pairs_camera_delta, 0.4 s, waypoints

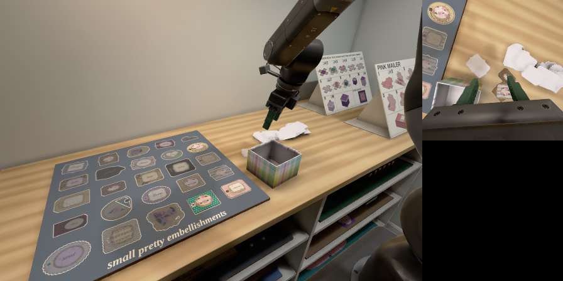R 200 -65 674, -15 70 70, 62 -48 62, 59. Base. Camera 403, -1 -87 -49

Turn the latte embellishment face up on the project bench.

position x=+60 y=-25 z=+61 rotation rx=+3.4 ry=-28.8 rz=-12.5 | base forward=+0 left=+0 turn_left=+0.0
